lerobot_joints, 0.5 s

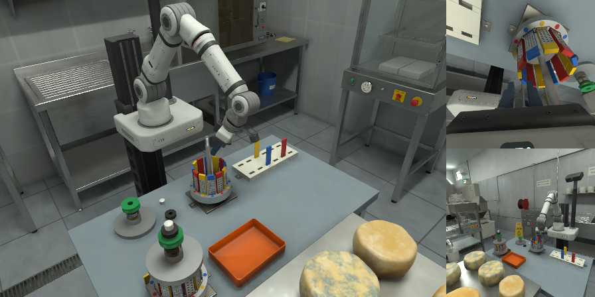R joints -4 35 96 -12 78 -19, 524 -13 172, -45 -23 -86, 46 -89 -1, 24. Torso joints 540. Base. Camera 1273 -574 777, -66 52 -54, 64 77 -4
{"j1.pos": -3.9, "j2.pos": 35.0, "j3.pos": 95.5, "j4.pos": -11.6, "j5.pos": 78.2, "j6.pos": -18.5, "grip.pos": 22, "t1.pos": 539.8, "forward.pos": 0.0, "left.pos": 0.0, "turn_left.pos": 0.0}

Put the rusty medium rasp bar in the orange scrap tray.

{"j1.pos": -3.8, "j2.pos": 36.3, "j3.pos": 96.1, "j4.pos": -11.7, "j5.pos": 76.2, "j6.pos": -18.2, "grip.pos": 22, "t1.pos": 539.8, "forward.pos": 0.0, "left.pos": 0.0, "turn_left.pos": 0.0}
